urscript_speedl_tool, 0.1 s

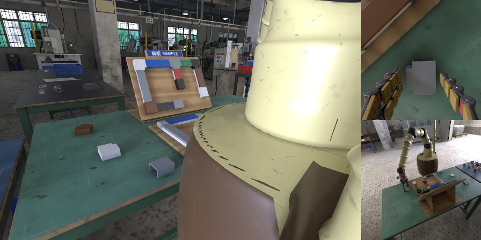R 379 266 861, 0 100 0, 9 0 100, 70. Base. Camera 307, 1 36 93, 100 -2 0

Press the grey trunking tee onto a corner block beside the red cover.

speedl(in_tool([0.000, 0.000, 0.000, 0.00, 0.00, 0.00]), a=5)
rq_move(198)
set_base([0.000, 0.000, 0.00])
